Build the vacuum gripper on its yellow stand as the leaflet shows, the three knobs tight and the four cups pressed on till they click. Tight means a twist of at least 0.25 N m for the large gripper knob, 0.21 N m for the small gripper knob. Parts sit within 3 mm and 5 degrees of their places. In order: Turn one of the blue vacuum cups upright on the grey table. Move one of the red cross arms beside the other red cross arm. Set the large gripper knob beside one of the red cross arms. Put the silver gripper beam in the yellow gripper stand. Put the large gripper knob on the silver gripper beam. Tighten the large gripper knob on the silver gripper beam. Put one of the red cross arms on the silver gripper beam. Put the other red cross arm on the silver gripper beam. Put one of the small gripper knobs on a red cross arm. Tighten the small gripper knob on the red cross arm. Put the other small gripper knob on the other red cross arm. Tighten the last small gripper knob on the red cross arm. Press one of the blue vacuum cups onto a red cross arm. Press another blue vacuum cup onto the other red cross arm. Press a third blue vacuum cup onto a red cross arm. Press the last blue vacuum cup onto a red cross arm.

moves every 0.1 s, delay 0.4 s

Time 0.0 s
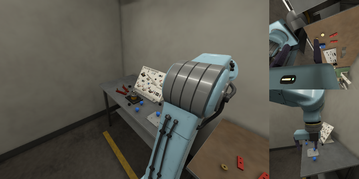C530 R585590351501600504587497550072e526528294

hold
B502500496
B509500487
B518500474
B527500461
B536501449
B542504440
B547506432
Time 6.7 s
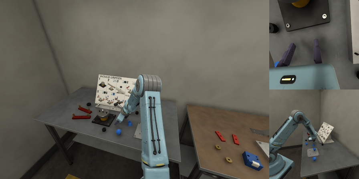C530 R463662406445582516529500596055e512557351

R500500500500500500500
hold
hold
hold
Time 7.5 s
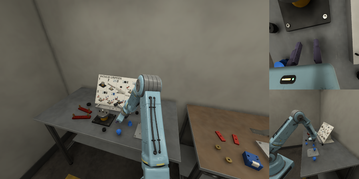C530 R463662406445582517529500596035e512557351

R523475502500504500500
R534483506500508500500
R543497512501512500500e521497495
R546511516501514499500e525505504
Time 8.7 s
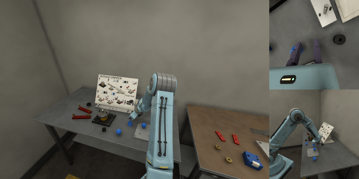C530 R492660413452582532552497585035e526554347

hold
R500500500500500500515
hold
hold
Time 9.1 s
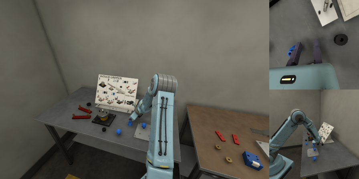C530 R492662413452582532552497585035e528556349

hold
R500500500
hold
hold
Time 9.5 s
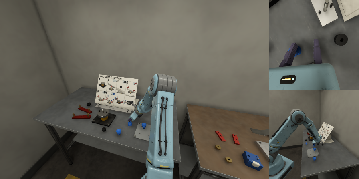C530 R492662413452582532553497585050e528556349

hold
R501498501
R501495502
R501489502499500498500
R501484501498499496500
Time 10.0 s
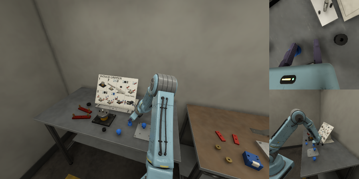C530 R492662413452582532552497585050e528556349

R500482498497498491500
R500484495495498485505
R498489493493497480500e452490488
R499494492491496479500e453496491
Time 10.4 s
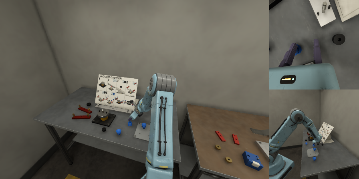C530 R492660413453582532552497585050e525554347

R500497491491496478500e451502493
R499499490490496476500e449506494
R498499489489496473500e449511496
R498500489487495472500e450516498
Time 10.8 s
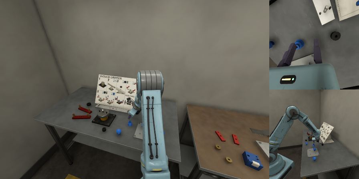C530 R492653412469592524548494587055e509549342

R498500488486495472500
R498501489486495472500
R499501489487496475500
R499501492490497481500
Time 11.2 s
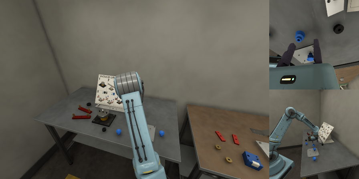C530 R492652407502600508540492591055e488551339

R499501495493498488500
R499501497496499494500
hold
R501501500
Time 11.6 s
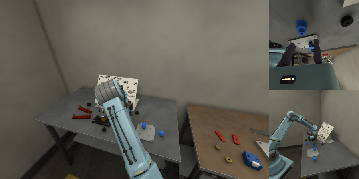C530 R491652402541591490531497595055e470561340

hold
hold
hold
hold
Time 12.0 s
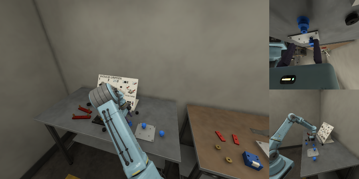C530 R491652401551585485529500596055e465565340

R499507500
R499515499
R499523499
R499526498
R498523497
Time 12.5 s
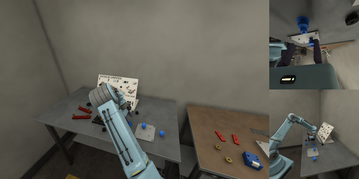C530 R491653401551585485529500596055e465565341

R498517497
R499510497
R500504497
hold
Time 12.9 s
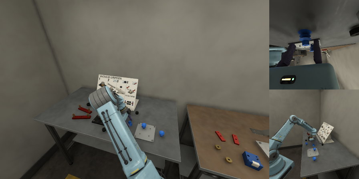C530 R490663400551585485529500596055e462570343

hold
hold
R500500500500500500471
hold
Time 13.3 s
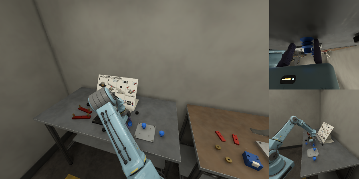C530 R490666399551585485529500596055e461572344

hold
hold
hold
hold
R500500500500500500492
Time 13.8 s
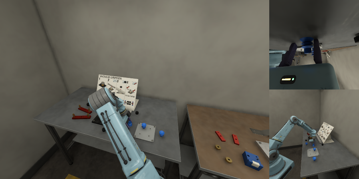C530 R490666399551585485529500596045e461572344

hold
hold
hold
hold
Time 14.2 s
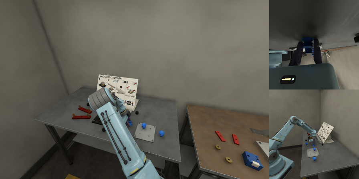C530 R490666399551585485529500596029e461572344

R500500500500500500490
R500500500500500500490
hold
R500500500500500500505
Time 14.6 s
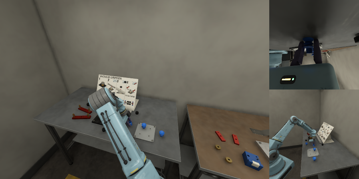C530 R490667399551585485529500596026e461572344

hold
R500499500500500500490
R499497500500500500497
R499495501500500502495
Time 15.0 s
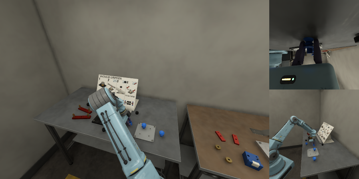C530 R490667399551585485529500596023e461572344

R499493502501500507500
R498493503501499512500
R496495504502498519500
R495498505502497526508
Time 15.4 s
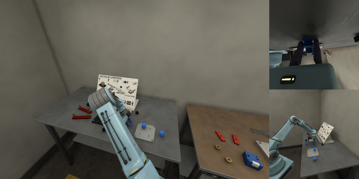C530 R490666399551585485529500596029e461572344

R495499507503497530500
R494499507503497531500
R493499507504497532500
R493499507505497532500
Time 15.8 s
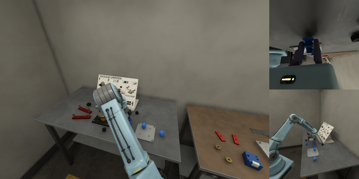C530 R489663400535593487527503596027e470565344

R493499508505497531500
R494499508505497530500
R494499508506498531500
R494499507507498531500e566519513
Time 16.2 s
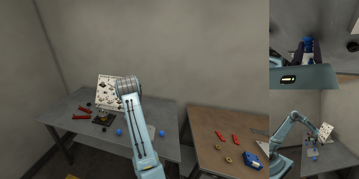C530 R486663403492599493519509598027e492557347

R495499506507498530500
R496499506506498528500
R497500505505499523500
R498503504504499517500
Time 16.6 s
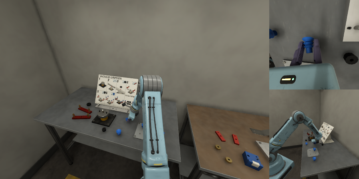C530 R483662407449586500512507599027e517559353

R499505502502499509500
R499506500501500503500
R500506499
R500504500
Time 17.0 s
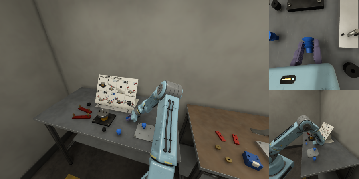C530 R482662409420560505507502600027e541570357

R500502500
hold
hold
hold
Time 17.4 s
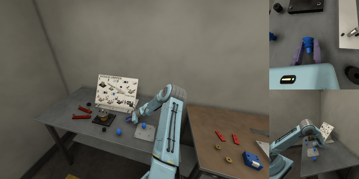C530 R481664410415553506507499600027e546575359

R500500500500500500530
hold
hold
hold
hold
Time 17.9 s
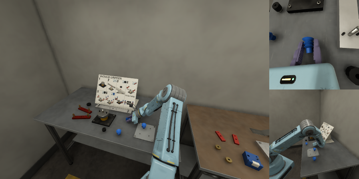C530 R481665410416553506507500600027e546576359

hold
hold
hold
hold
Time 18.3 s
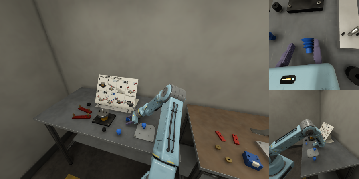C530 R481665410416553506507500600057e546576359

hold
hold
hold
hold
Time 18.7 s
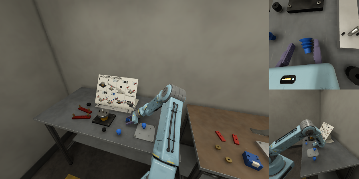C530 R481665410416553506507500600057e546576359

hold
hold
hold
hold
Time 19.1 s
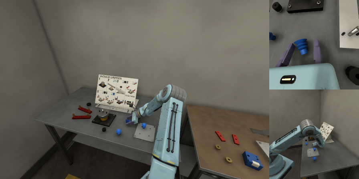C530 R481665410416553506507500600057e546576359

hold
hold
hold
hold
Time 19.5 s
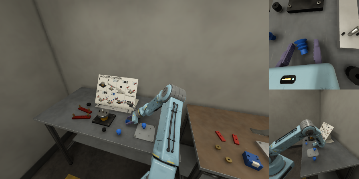C530 R481665410416553506507500600057e546576359

hold
hold
hold
hold
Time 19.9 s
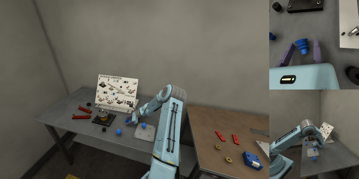C530 R481665410416553506507500600057e546576359

hold
hold
hold
R500500500500499495500
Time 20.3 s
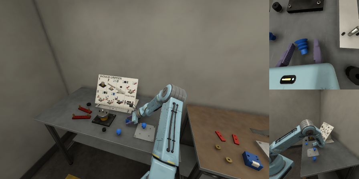C530 R481665410416553506507500600057e546576359

R500500500499498489500
R499500499499497481500
R501501499499497475500
R501500499499497472500
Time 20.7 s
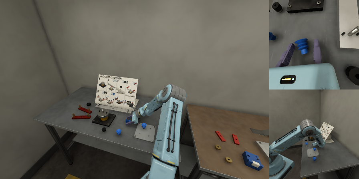C530 R481665410416553506507500600057e546576359

R502500499500496470500
R502500499500496469500
R502501500501496470500
R502501500501496470500
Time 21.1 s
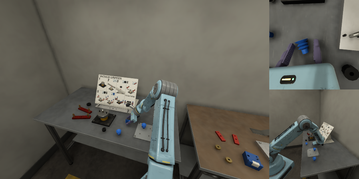C530 R481665409432573502503500600057e531567357

R502501499502497469500
R502502499502497469500
R502502500502496470500
R503502500503496472500
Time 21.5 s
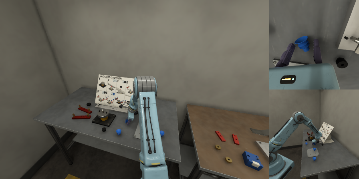C530 R482665409469595499497500600057e505559352

R502501498503497475500
R501501496502498482500
R501501495501499489500
R502500495
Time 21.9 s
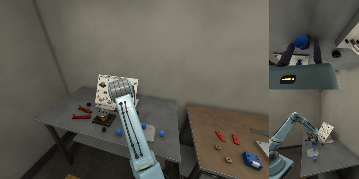C530 R483666409513599501492500600057e479562347

R500500496500500499469
hold
hold
hold
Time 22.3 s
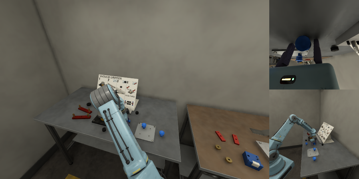C530 R484666407539592505488500599057e463568342

hold
hold
R500500500500500500494
hold
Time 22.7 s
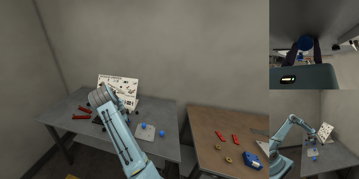C530 R484666406540591505488500599039e463567341

hold
hold
R500500500500500500490
hold
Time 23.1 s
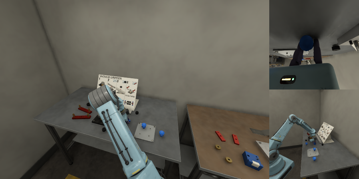C530 R484666406540591505488500599028e463567342

hold
R500500500500500500505
hold
hold
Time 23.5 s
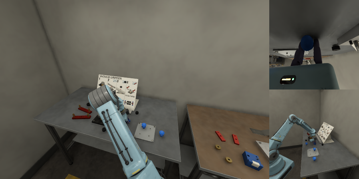C530 R484666406540591505488500599025e463567342

R501500500500500500497
hold
R500500500500500500495
hold
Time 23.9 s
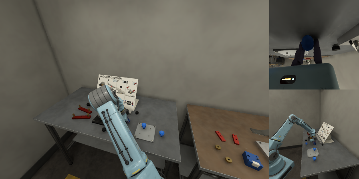C530 R484666406540591505488500599029e463567341

R500500500500500500508
R500499500
R500497500500500500490
R499494499500500504509
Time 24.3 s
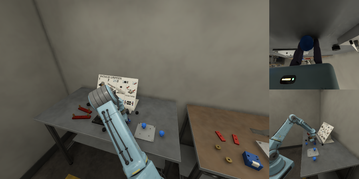C530 R484666406540591505488500599027e463567342

R499493498499500510500
R499494497497500517490
R496497496496500524500
R496498495496500529509
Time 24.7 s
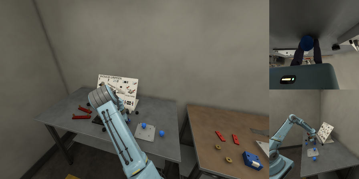C530 R484666406540591505488500599027e463567341

R496498494496500531500e553486510
R495498494496500532500e546493510
R494499495496500533500e546499512
R495499495496500533500e552504515
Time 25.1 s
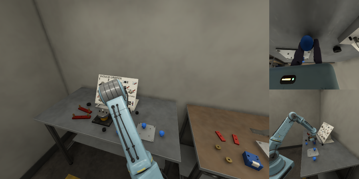C530 R483663405517598502488500599026e477559343

R496498495496500533500e555509517
R496498495496500532500
R497498496497500531500
R498499497497500526500
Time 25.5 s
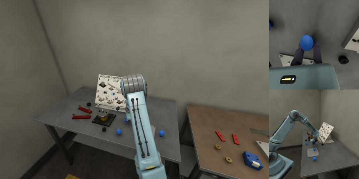C530 R481662402471596496488501599027e498556348

R498502498498500520500
R498505498498500513500
R500506499499500506500
R500506499
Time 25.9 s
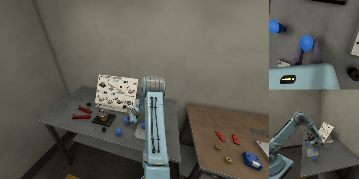C530 R479662400431572492488500599027e520561355

R500505500
hold
R500501500
hold
